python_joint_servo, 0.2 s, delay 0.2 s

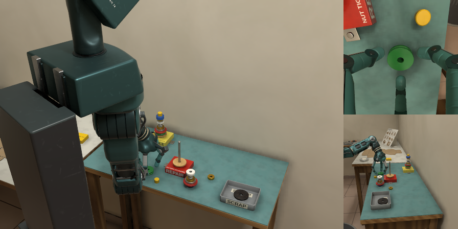R joints -53 19 91 -37 -93 -118, 390 297 29, 0 0 -100, -95 30 0, 58, tips 0 -37 153, 32 19 153, -32 19 153. Torso joints 682. Base. Camera -330 -638 949, 59 64 -50, 73 -68 -2
arm.servo_j([-0.919, 0.327, 1.588, -0.651, -1.626, -2.051])
arm.gripper.move(0.058)
arm.move_thumb(0.000, -0.037, 0.153)
arm.move_index(0.032, 0.019, 0.153)
arm.move_middle(-0.032, 0.019, 0.153)
torso.move(0.682)
base.move(0.000, 0.000, 0.000)

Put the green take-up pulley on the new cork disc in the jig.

arm.servo_j([-0.920, 0.320, 1.559, -0.650, -1.597, -2.028])
arm.move_middle(-0.033, 0.019, 0.153)
